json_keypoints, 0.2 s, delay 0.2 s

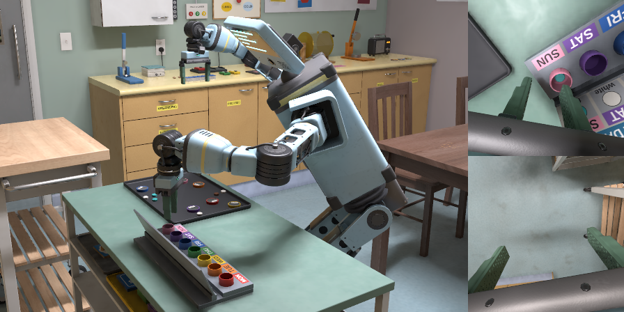R 524 -342 335, 1 0 -100, 76 65 1, 110. L 498 475 77, 1 0 -100, 17 98 0, 40. Base. Camera 223 1935 702, 6 -95 -29, -100 -6 0
{"right": {"points": [523.0, -342.4, 454.5, 474.1, -384.0, 334.1, 573.4, -300.1, 335.0]}, "left": {"points": [496.4, 474.4, 196.8, 502.8, 504.3, 76.9, 492.3, 445.0, 76.7]}, "base": [0.0, 0.0, 0.000]}

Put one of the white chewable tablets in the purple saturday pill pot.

{"right": {"points": [522.8, -342.5, 454.6, 474.0, -384.1, 334.1, 573.3, -300.3, 335.0]}, "left": {"points": [480.3, 439.7, 203.8, 488.1, 469.2, 83.9, 474.5, 410.6, 83.7]}}
